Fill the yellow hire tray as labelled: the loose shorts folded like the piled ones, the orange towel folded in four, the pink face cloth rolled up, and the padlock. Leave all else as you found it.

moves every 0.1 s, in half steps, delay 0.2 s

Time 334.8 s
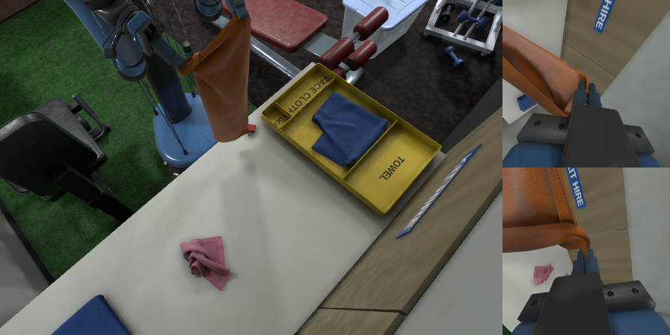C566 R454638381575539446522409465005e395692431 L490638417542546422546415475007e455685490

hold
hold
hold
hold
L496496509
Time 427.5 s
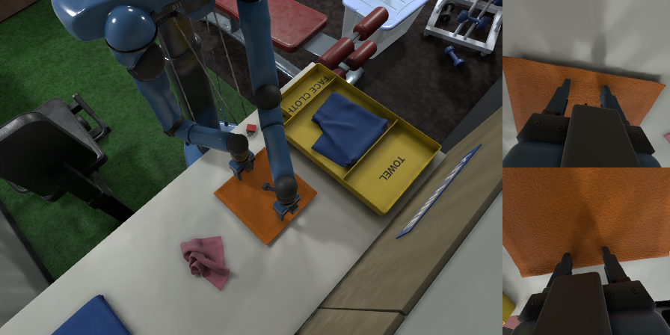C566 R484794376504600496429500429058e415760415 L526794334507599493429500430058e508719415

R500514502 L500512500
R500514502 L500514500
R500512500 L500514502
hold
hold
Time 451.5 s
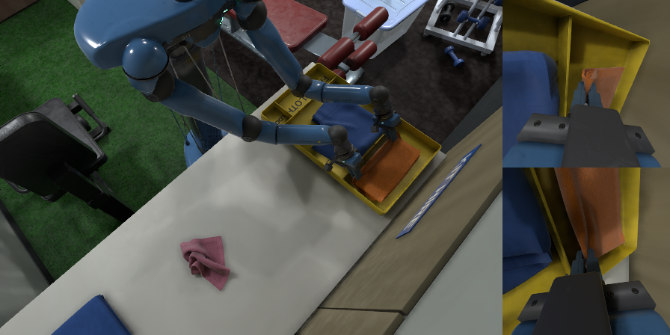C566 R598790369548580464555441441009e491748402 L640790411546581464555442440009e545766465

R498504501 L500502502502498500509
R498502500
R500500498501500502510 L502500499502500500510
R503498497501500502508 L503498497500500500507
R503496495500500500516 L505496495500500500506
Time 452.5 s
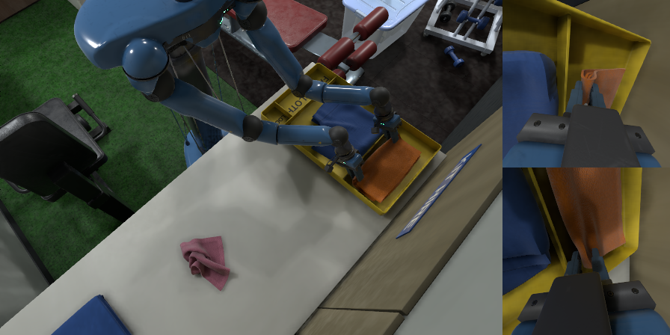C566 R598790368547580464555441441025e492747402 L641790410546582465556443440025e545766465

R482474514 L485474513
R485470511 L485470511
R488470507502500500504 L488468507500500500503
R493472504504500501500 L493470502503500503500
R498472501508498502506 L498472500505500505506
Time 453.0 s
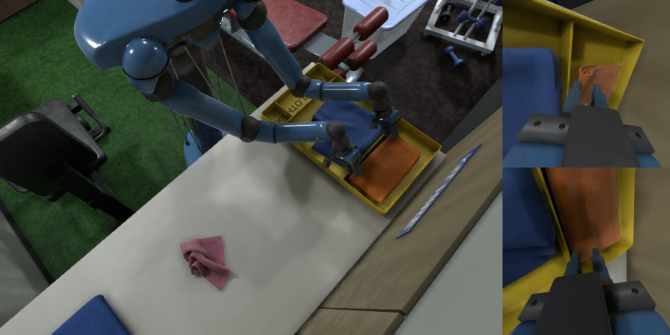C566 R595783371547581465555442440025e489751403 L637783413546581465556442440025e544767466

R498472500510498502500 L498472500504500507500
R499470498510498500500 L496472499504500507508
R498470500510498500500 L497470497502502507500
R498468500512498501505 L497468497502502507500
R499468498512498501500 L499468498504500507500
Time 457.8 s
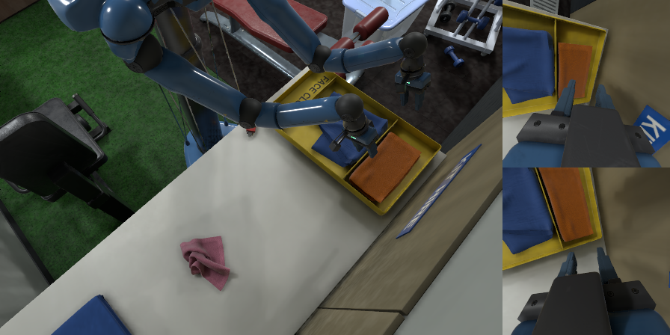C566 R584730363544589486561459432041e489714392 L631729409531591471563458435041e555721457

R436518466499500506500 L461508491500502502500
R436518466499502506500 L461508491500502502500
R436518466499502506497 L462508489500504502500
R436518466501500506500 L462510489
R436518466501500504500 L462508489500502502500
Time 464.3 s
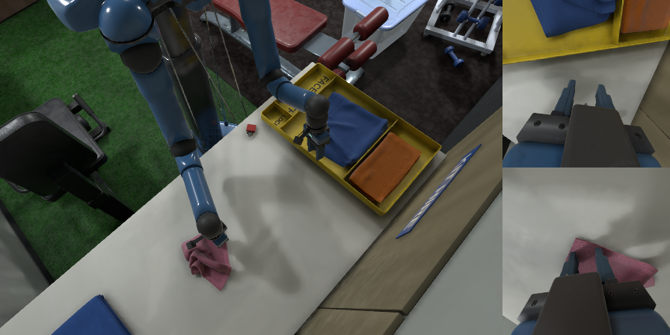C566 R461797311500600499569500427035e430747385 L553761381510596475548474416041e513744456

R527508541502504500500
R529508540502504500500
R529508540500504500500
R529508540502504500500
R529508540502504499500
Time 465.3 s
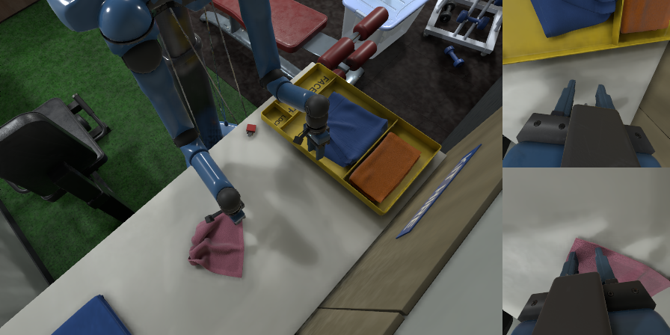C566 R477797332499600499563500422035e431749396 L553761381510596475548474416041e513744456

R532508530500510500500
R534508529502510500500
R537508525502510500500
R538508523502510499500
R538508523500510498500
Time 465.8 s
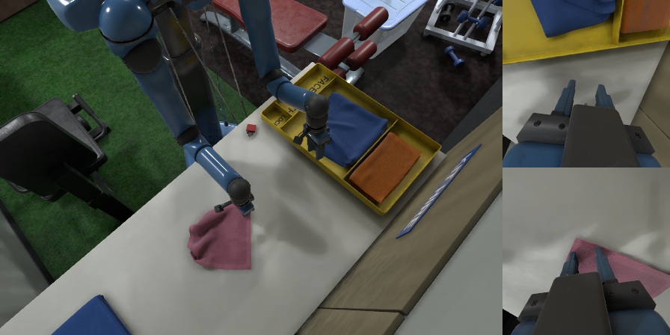C566 R486797339499600499556500417035e433749398 L553761381510596475548474416041e513744456

R538508522500508500500
R540508520502508500500
R541508518502510499500
R541508516500510498500
R541508516500508500500
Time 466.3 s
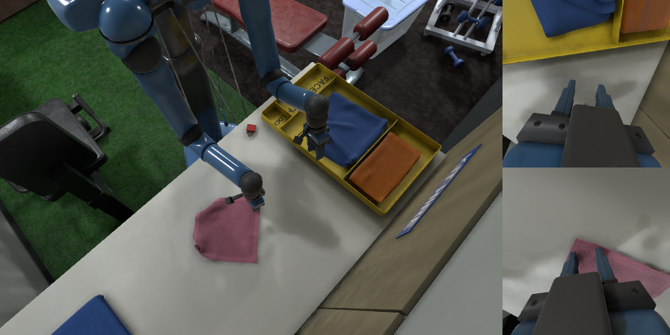C566 R496797344500600500548500412035e437749397 L553761381510596475548474416041e513744456

R542508514502508500500
R544508513502510499500
R545508511500510498500
R545508511500510500500
R547508509500508500500
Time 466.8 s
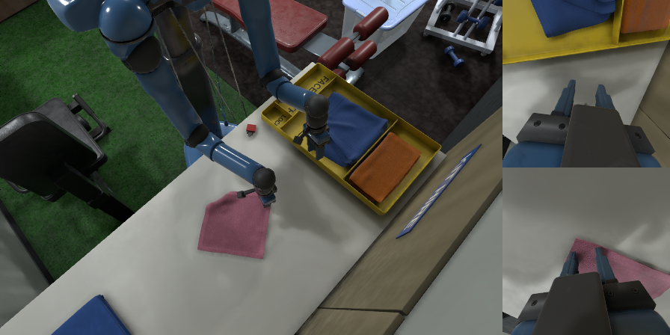C566 R508797348500600500540500408035e444746395 L553761381510596475548474416041e513744456

R542506506500508500500
R524506504
hold
hold
hold
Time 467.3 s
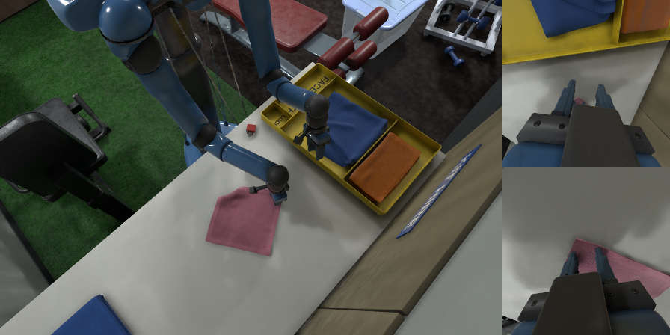C566 R515797349499600499535500406035e449744393 L553761381510596475548474416041e513744456

R500492500 L500500498502512499500
R500478500502498500500 L500500498503526497500
R500470498500496500500 L499500498503532495500
R499470498 L497502497503530495500
R497472497500496498500 L495502497503530495500
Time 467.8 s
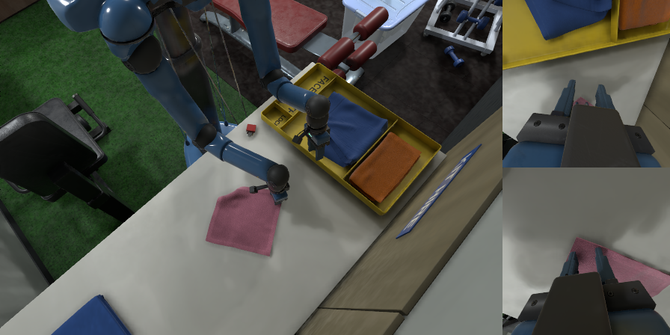C566 R516793349499600500537500407035e450744393 L553761380508597476534474409041e514743456

R497476495500494498500 L495502497503530495500
R496482491500488500500 L495502497505530495500
R495486486500480502503 L495502495505530495500
R493488476500478500500 L496502493503530495500
R490488467500476500500 L494502492503530495500
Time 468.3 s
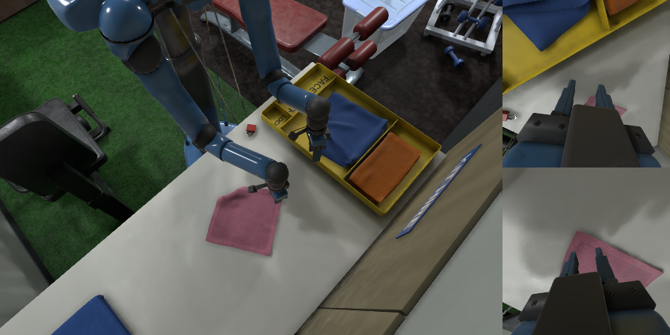C566 R514787347500600500546500411035e450744392 L551762379506597478505477403041e514743454

R485488459500476500500 L491504494503532495500
R482488455500476500500 L491504494503530495500
R482490448500476500500 L492504492503530495500
R482492446500476500503 L490502491503530495500
R483492444500476500500 L490504491503530495500
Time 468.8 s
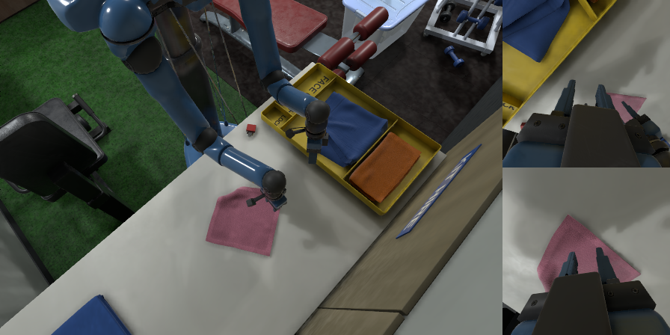C566 R511785337500600500563500422038e451741386 L550763377505598479479481404041e514742452

R485492445500476500500 L490506491503530495500
R484494447500476502500 L488506489503532495500
R483494451498478501500 L484506488505534497500
R486496457498476500500 L481508485505534497500
R489498462500476500500 L478510480505534497500
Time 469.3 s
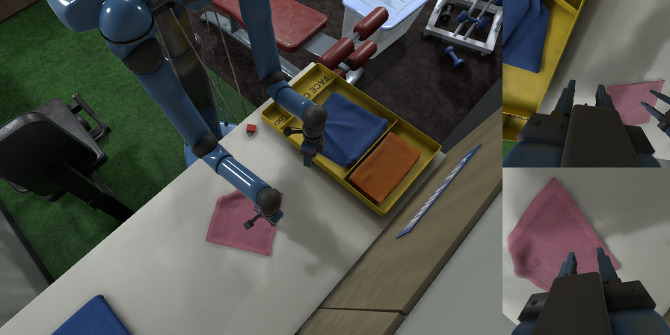C566 R506783320500600500580500440041e452737378 L546765374503598482447486416041e513741450

R491500467500480500500 L477514478505532497500
R492502471500482500500 L473516477505532497500
R494506474500482500500 L471516476505534497500
R494506474498482500500 L471516475505534497500
R493506476498482500500 L469518474505534497500
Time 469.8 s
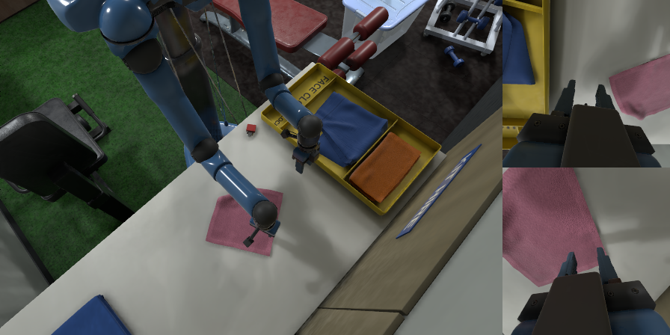C566 R504783311500600500591500458041e453734372 L539768368501599486423492437041e512739446

R497506479500484500500 L469518474505534497500
R497504485500484500500 L471516475503534497500
R498504491500484500500 L471516476503532497500
R499502496500490500500 L473516477504530499500
L475514477504528499500
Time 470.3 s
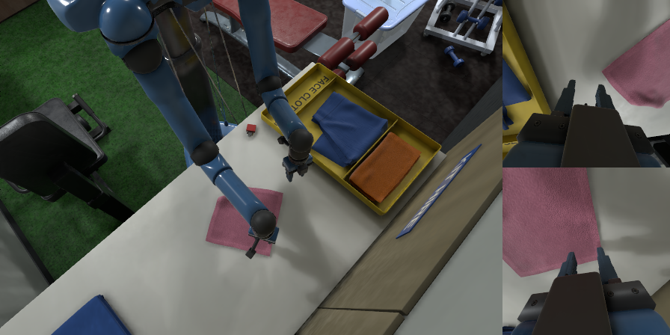C566 R503785306500600500596500473041e453732369 L531774361500599490407497464041e509736441

L475514477504526499500
L473516477504526499500
L473516477502526499500
L475516477502524499500
L473516477504526499500
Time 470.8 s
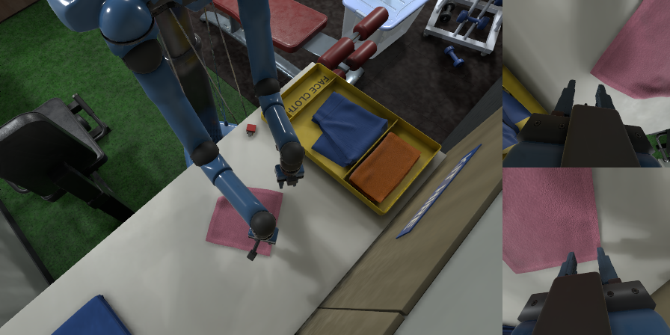C566 R503785306500600500597500474041e454732369 L525778355499600494401498487041e507733435

L473516477504526499500
L473516477502526499500
L473516477502526499500
L473516477504526499500
L474514479504524499500
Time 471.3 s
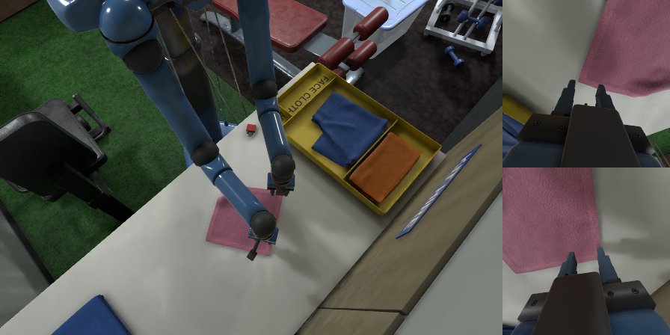C566 R503785306500600500597500474041e454732369 L516783348499600498401500514041e504727428

L484508488502514499500
hold
hold
hold
L500500500
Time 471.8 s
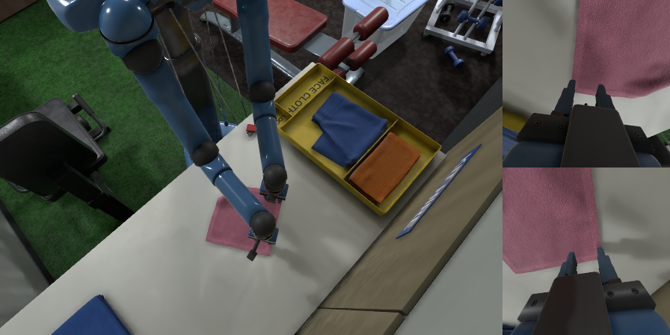C566 R503785306500600500597500474041e453732369 L513785345500600501403500526041e503724424

hold
R500506500 L500506500
R498518500 L500518502
R498528501 L500528502
R500528502 L500528502
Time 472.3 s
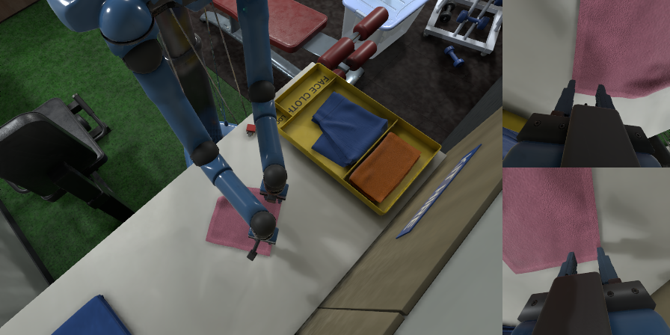C566 R503787306500600500597500474041e453732369 L513787345500600501403500525041e503724424

R500526502 L500524502
R500522500 L500522502
R500520500 L500520502
R500516500 L500518502
R500516502 L500516500
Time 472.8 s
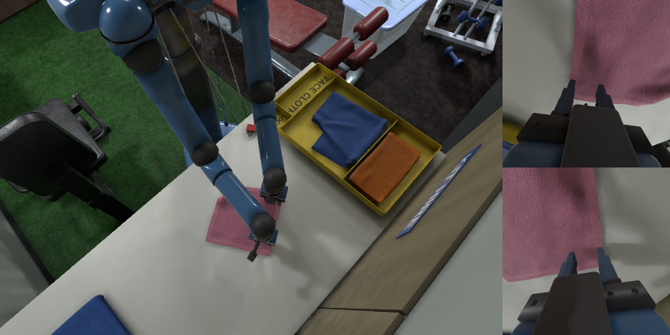C566 R502793306500600500597500474041e453732369 L513793345500600501403500525041e503723424

R500514500 L500514500
R500512500 L500512500
R500510500 L500512500
R500510500 L500510500
hold
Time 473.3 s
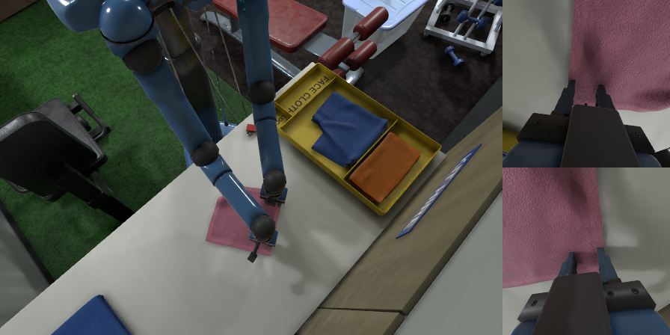C566 R503797306500600500597500474041e453732369 L513797345500600500403500525041e503722423

hold
R500510500500500500495 L500510500500500500494
hold
hold
hold
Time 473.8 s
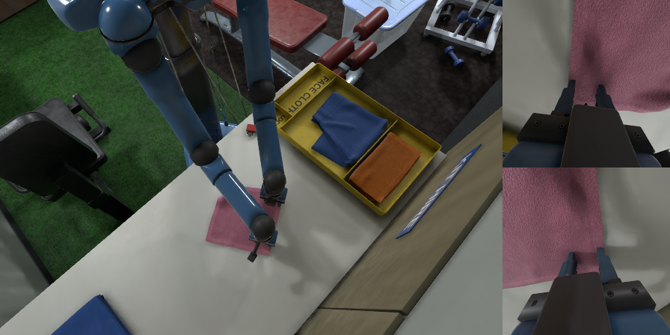C566 R503797306500600499597500474041e453732369 L513797345501600500403501525041e503722423

hold
hold
R500510500502500500493 L500510502502500500494
hold
hold
hold
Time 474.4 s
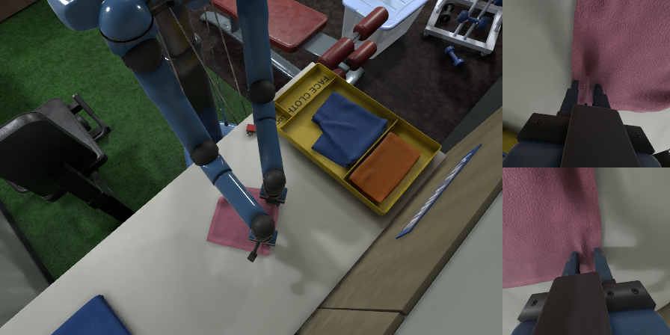C566 R503797306500600500597500474029e454732369 L513797345500600500403500525029e503722422

R498510500500500500494 L500510502500500500494
hold
hold
hold
R498510500502500500494 L501510502502500500493
hold
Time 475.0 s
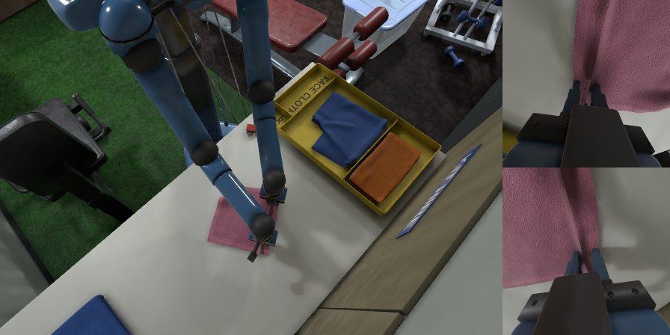C566 R503797306500600499597499474024e453732369 L513797345501600499403501525024e503722423

hold
hold
R500510502500500502494 L501510502502500500494
hold
hold
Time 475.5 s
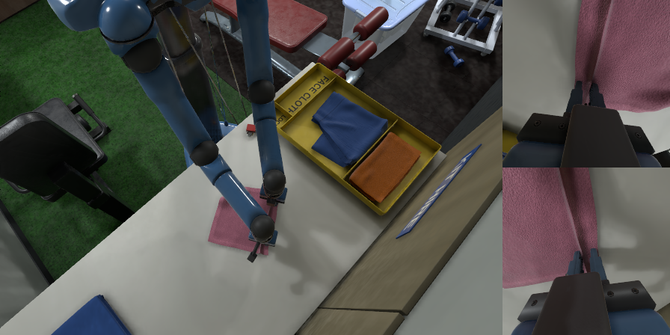C566 R503797306500600499597500474013e453732369 L513797345500600500403500525012e503722423

hold
R498510500502500500495 L500510500500500500495
hold
R500510500
hold
hold
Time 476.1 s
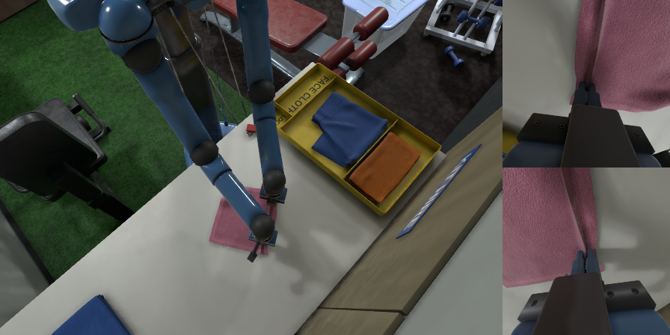C566 R502797306500600499597500474007e453732369 L513797345500600500403500525006e503722423

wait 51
R500504500 L502504500
R502492500 L501492502
R502482500 L503482503
R501474502 L503474503
R501470504 L501470504
R499470504 L499470504
R500472502 L500472502
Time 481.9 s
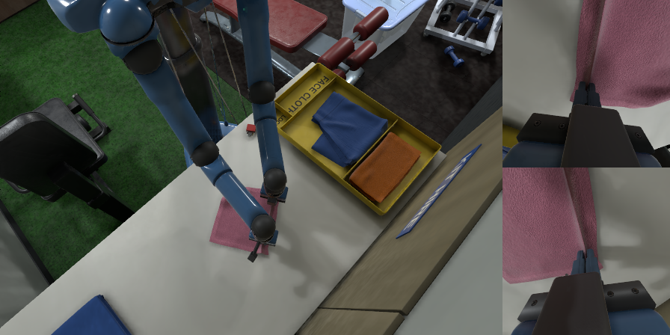C566 R503793306500600500597500474006e453733369 L513793345500600500403500525006e503724425

R502474500 L502474500
R502474500 L502474500
R502474500 L502474500
R500478502 L501480502
L500490502
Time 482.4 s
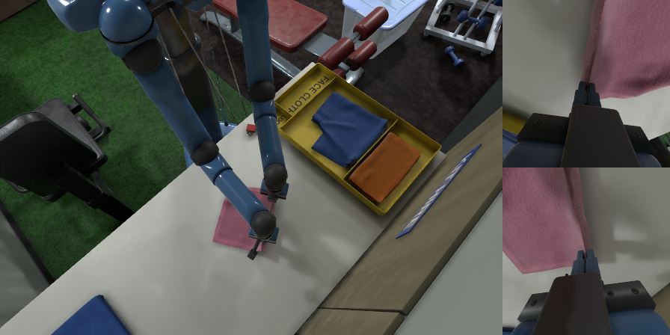C566 R503785307500600500597500474006e454732369 L513784346500600500403500525006e503725425

hold
hold
hold
hold
hold
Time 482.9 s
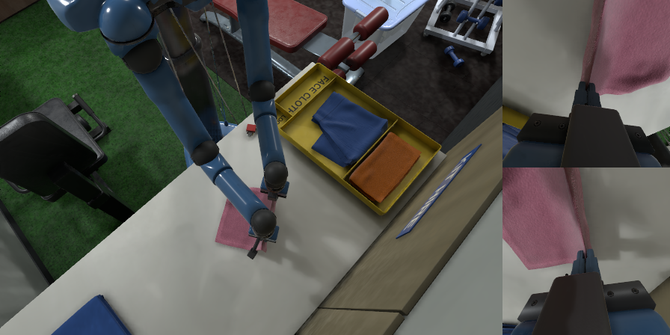C566 R503783307500600500597500474006e454732369 L513783346500600500403500525006e503725425

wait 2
R500496500 L500496500
R500486500e500486500 L500486500e500486500
R500472500e500470500 L500472500e500470500
R500460500e500460500 L500460502e500460500
R500450502e500458500 L500452502e500460500
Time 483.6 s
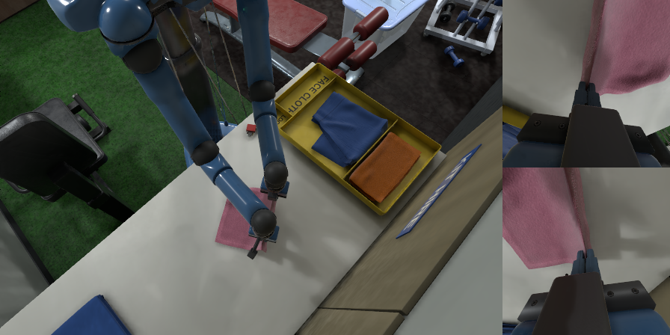C566 R503780307500600500597500474006e454729369 L514780346500600500403500525006e503722425

R500446502e500458500 L500448502e500458500
R500454500e500458500 L500454500e500458500
R500462500e500460500 L500460500e500458500
R500462500e500460500 L500462500e500460500
R500458500e500460500 L500458502e500460500
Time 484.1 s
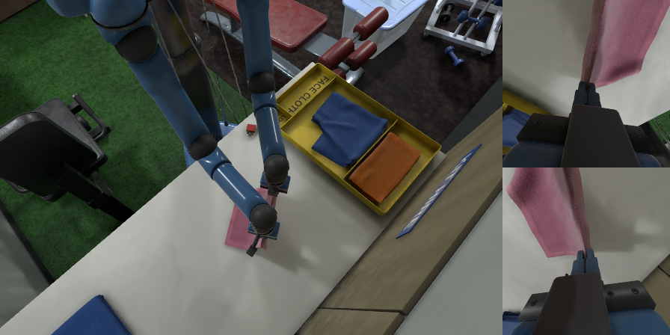C566 R503768307500600500597500474006e454718369 L513768346500600500403500525006e503710425

R500458500e500460500 L500460502e500460500
R500460502e500460500 L500460502e500460500
R500460502e500460500 L500458500e500458500
R500460500e500460500 L500460500e500458500
R500466500e500460500 L500468500e500460500
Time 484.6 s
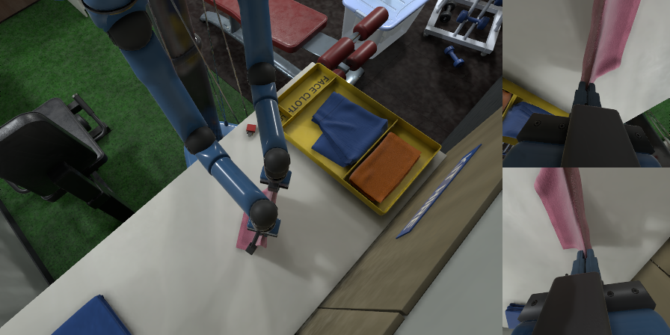C566 R503756307500600500597500474006e454707369 L513756346500600500403500525006e503699425

R500480500e500468502 L500480502e500468500
hold
hold
L500500500
hold
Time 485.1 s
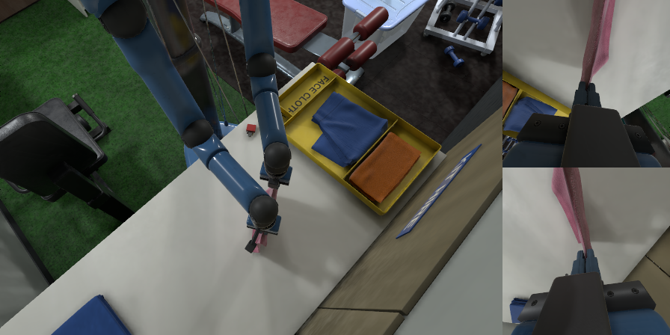C566 R503752307500600500597500474006e454700369 L513752346500600500403500525006e503693425

hold
hold
R502490511497506497500 L510490509498506500500
R504482519495512495500 L521482515497512497500
R506480526495512495500 L524480520495514497500
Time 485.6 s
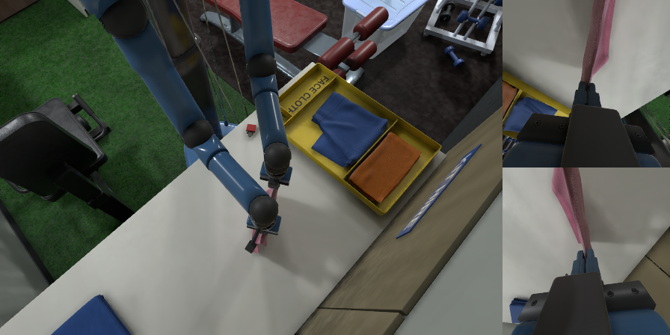C566 R503751307501600499596499472006e453701370 L514751347500600500404501527006e503694426

R508480527495512495500 L524480520495514497500
R506482526497514495500 L526482519497514495500
R507484524497514495500 L524484518497512495500
R508486525497512495500 L524486518497512497500
R508486527497512495500 L524488518497514497500
